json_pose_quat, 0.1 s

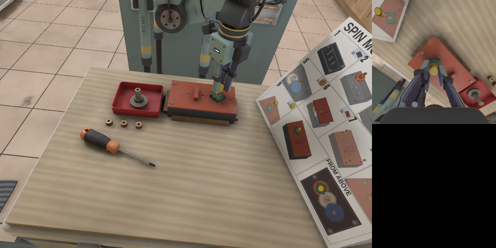R 550 189 110, 0 0 -100, 74 -67 0, 18. Base. Camera 1032 135 516, -63 -3 -78, -14 99 7
{"arm": {"position": [0.550, 0.189, 0.110], "rotation": [0.002, -0.913, -0.407, 0.000], "gripper": 0.018}, "base": [0.000, 0.000, 0.000]}

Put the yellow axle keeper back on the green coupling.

{"arm": {"position": [0.550, 0.189, 0.107], "gripper": 0.000}}
